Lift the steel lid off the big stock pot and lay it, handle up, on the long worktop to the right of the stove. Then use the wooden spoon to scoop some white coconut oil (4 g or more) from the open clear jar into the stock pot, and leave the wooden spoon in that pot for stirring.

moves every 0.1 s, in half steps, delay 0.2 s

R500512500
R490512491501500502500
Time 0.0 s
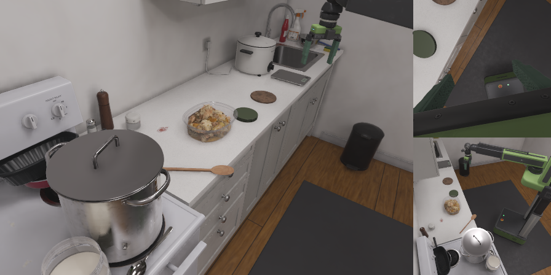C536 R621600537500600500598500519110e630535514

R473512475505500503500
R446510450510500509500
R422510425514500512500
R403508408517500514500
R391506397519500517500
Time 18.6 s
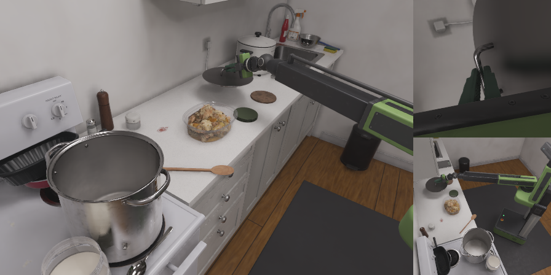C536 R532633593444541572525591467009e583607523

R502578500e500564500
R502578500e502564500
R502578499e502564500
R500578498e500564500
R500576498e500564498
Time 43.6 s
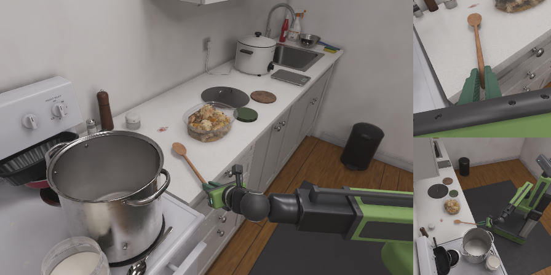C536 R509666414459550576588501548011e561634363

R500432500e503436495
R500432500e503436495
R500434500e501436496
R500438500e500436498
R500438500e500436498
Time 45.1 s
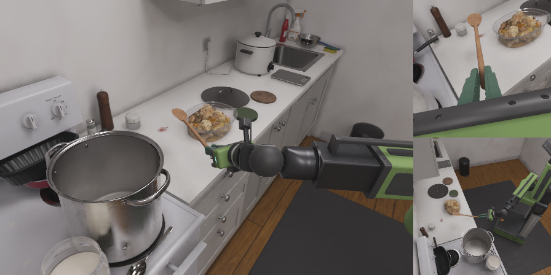C536 R509628414458549577588501548011e562597362

R502440500e500436498
R502440500e500436498
R500440500e500436498
R500440500e500436498
R500440502e499436498
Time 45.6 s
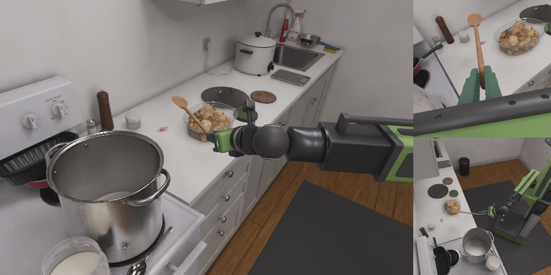C536 R509615414458549577588501548011e562584362

R500440502e500436500
R500442502e500436500
R500440500e500436498
R500440500e500436498
R500438500e500436498
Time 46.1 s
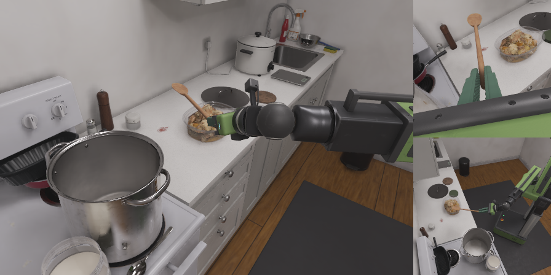C536 R509603414458549577588501548011e562572362

R500440500e500436498
R500440500e500436498
R500442500e500436498
R500442500e500436500
R500442502e500436500
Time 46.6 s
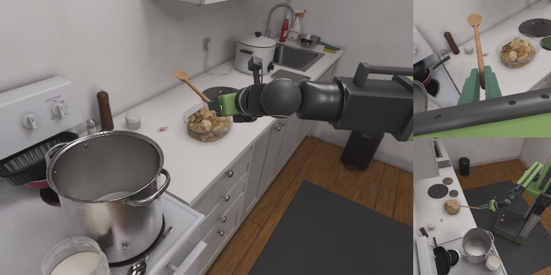C536 R509590414458549577588501548011e562559362

R500444502e500436500
R500448502e500436502
R500456500e498440501
R502466500e500452500
R502476500e500464500
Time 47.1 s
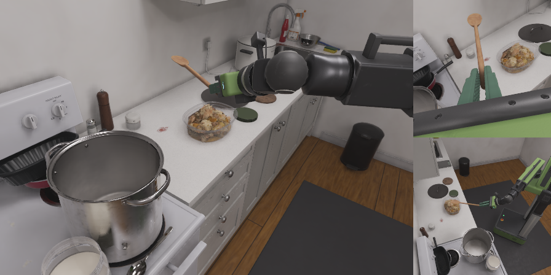C536 R509578414458549576588501548011e562547362

R500488500e500478500
hold
R500504500502500500500
hold
hold
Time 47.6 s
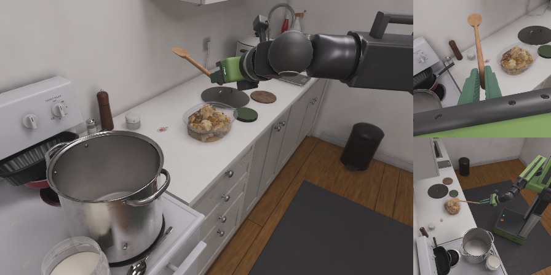C536 R509572414459550576588501548011e562540363

hold
R497520485496494501500
R494530466489488502500
R491544436479480503500
R490552413472472505500
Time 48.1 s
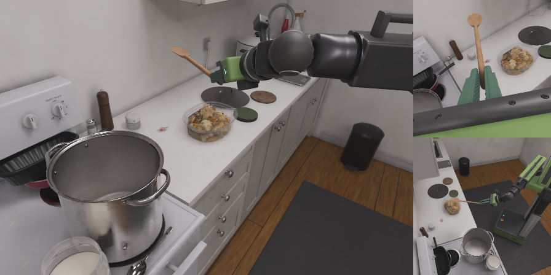C536 R509572413458551575587501549011e562540362

R488556398466468506500
R489556394463464507500
R487552392461464507500
R487548392461464507500
R487542392461464507500
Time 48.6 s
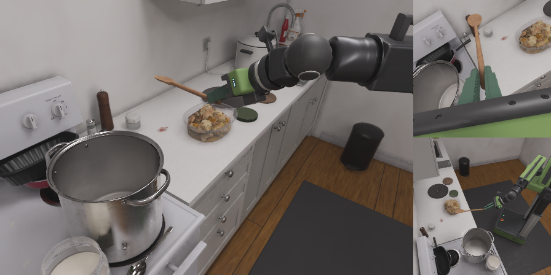C536 R507579397444562555577514562011e568540360

R489534392461462507500
R489528392461462507500
R491522393461462507500
R491516393461464507500
R492510391461464507500
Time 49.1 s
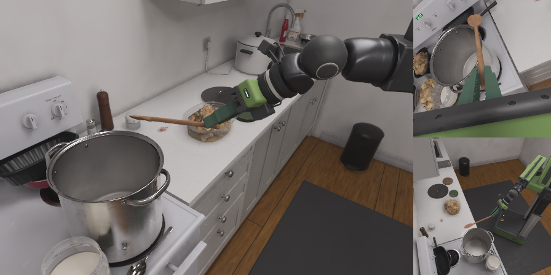C536 R505585376432569524560534573011e575540360

R492502391461462507500
R492496391461462507500
R492490389459462507500
R494482389459462507500
R495476387459462507500
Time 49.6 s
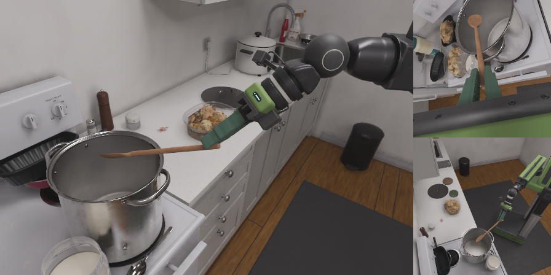C536 R503584356428569490541554574011e576540362

R494472389461464507500
R497474404468468506500
R498478425474476504500
R499488454483484504500
hold
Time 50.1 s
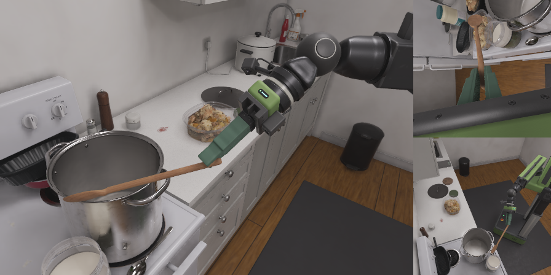C536 R502578336432560458523572566011e573540363

hold
hold
hold
R500512500
hold
hold
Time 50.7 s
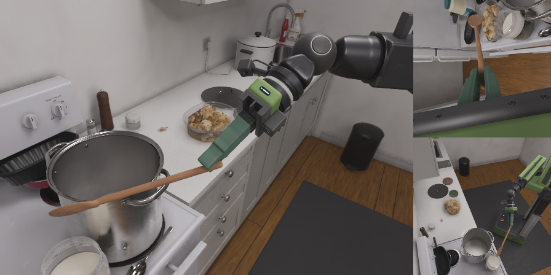C536 R502576332434557451519576563011e572540363

R492516498495504495500
R483520496491506487500
R467528492483512477500
R455532491477516470500
R447536489474520463500
R445534489473522460500
R446534487471522460500
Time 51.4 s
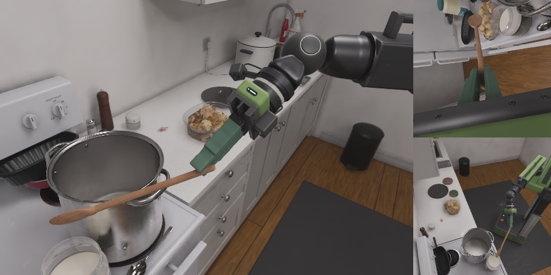C536 R498578331437560451529577557011e566540363

R444530486471522460500
R442530486471522458500
R438532483474520456500
R432538481478518454500
R425542478485514453500
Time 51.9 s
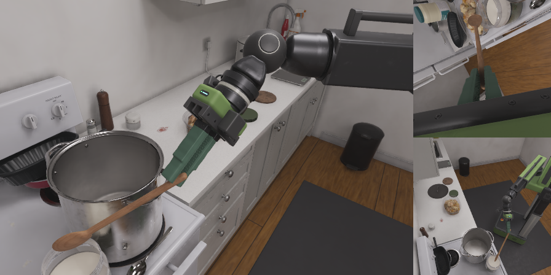C536 R488582328447566447556574536011e549540363

R421548477493510453500
R417550476499506454500
R419550478502504457500
R418546482506502460500
R420544482508502461500
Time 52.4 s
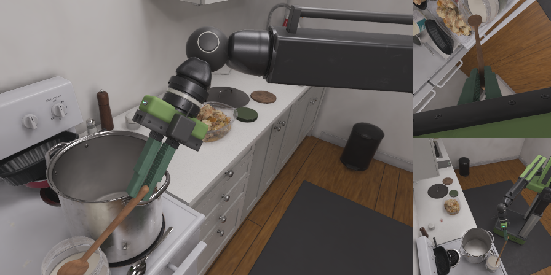C536 R474588324464575445579556524011e523540360

R424542483509502463500
R443542482515504471500
R466542479521506482500
R488542481528510495500
R500540482532510504500
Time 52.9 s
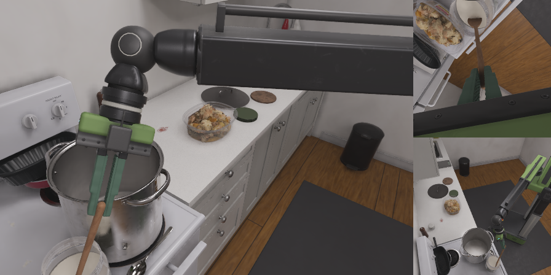C536 R459595320484585449591533525011e496540355

R514536485532512512500
R526526488528510519500
R544514488522510528500
R559500488514508534500
R567490488507504537500
